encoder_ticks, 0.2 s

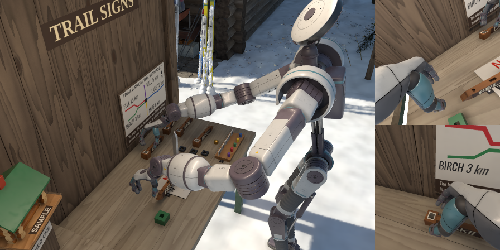R joints 61 6 -59 55 37 -40 53, 868 155 85, -1 48 -88, 100 0 -1, 63, tips 22 16 154, 29 99 155, 6 99 155. L joints 43 78 -53 97 59 -36 29, 628 563 154, 1 0 -100, -100 0 -1, 62, tips 22 -16 153, 29 -98 154, 6 -99 155. Torso joints 552. Base. Camera -112 1559 1347, 38 -74 -56, -90 -43 -3
2747,2116,1373,2668,2471,1593,2653,63,22,16,154,29,99,155,6,99,155,2532,2934,1444,3148,2716,1634,2373,62,22,-16,153,29,-98,154,6,-99,155,552,0,0,2048

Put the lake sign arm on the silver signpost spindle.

2753,2101,1371,2623,2477,1618,2629,62,22,17,154,29,99,155,6,99,155,2532,2935,1444,3149,2716,1634,2373,62,21,-17,153,29,-98,154,6,-99,155,552,0,0,2048
